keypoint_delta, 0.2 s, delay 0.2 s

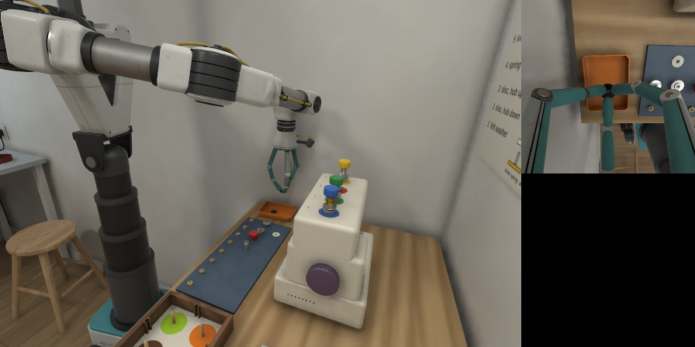R 81 393 868, 0 100 -1, -81 -1 -59, 9, tips 0 -10 199, 10 6 199, -10 5 199. Base. Camera 500, 0 36 93, 100 -1 0

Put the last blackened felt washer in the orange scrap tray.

R500512502493500496508500507t500514495i482489492m518490492 B500500500
